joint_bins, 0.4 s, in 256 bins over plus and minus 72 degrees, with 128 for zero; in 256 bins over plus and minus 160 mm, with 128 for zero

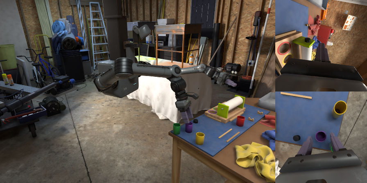R joints 121 25 -119 92 -65 10 -24, 608 -155 95, 34 0 -94, 0 -100 0, 60. L joints 65 51 -46 73 -34 -1 -21, 782 348 179, 88 -40 -26, 25 -9 96, 0. Torso joints 177. Base. Camera 868 -1062 613, -52 78 -35, 84 54 -4

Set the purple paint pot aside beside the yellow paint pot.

123 128 127 128 131 123 128 162 128 128 128 128 128 128 128 0 128 128 128 128
